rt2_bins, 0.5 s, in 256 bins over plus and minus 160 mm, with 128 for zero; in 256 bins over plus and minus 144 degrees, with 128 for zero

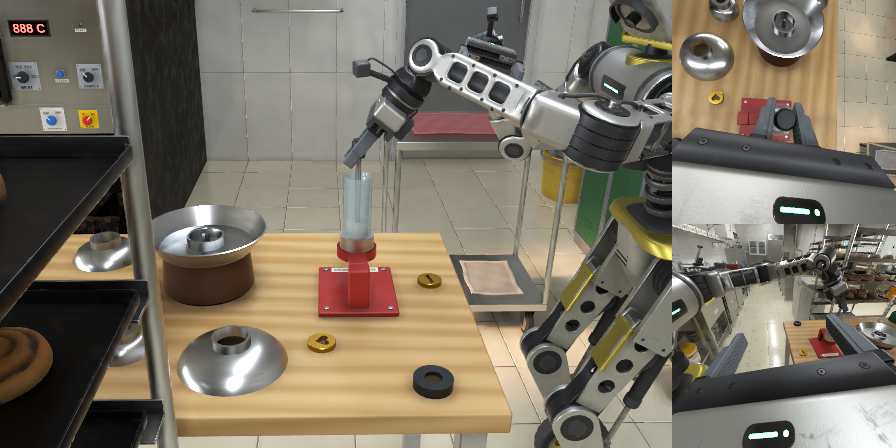R 329 -101 349, 9 99 -7, 96 -7 26, 110. L 622 225 253, 60 -5 -80, -9 -100 0, 23. Camera 624 1298 607, 2 -91 -41, -100 -3 0

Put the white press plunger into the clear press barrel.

0 128 128 128 128 128 128 0 127 128 129 128 128 128 150
